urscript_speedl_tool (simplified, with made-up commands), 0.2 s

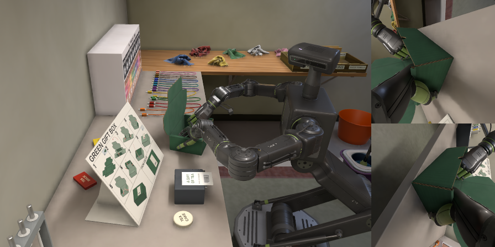R 55 783 1393, -62 72 33, -32 15 -93, 5, tips 13 38 123, 21 58 123, 4 58 123, -12 57 120, -27 63 109. L -10 781 1180, -71 69 9, -32 -21 -92, 19, tips 11 -33 123, 20 -68 124, 4 -65 124, -13 -67 122, -28 -68 109. Base. Camera 804, 1 49 87, 100 -2 0

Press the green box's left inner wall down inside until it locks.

right: speedl(in_tool([0.000, 0.000, 0.000, 0.00, 0.00, 0.00]), a=5)
right: rq_move(255)
right: set_thumb([0.000, 0.000, 0.000])
right: set_index([0.000, 0.000, 0.000])
right: set_middle([0.000, 0.000, 0.000])
right: set_ring([0.000, 0.000, 0.000])
right: set_little([0.000, 0.000, 0.000])
left: speedl(in_tool([-0.002, -0.005, -0.002, 0.02, -0.01, -0.02]), a=5)
left: rq_move(246)
left: set_thumb([0.005, -0.014, -0.005])
left: set_index([0.000, 0.000, 0.000])
left: set_middle([0.000, 0.000, 0.000])
left: set_ring([0.000, 0.000, 0.000])
left: set_little([0.000, 0.000, 0.000])
set_base([0.000, 0.000, 0.00])
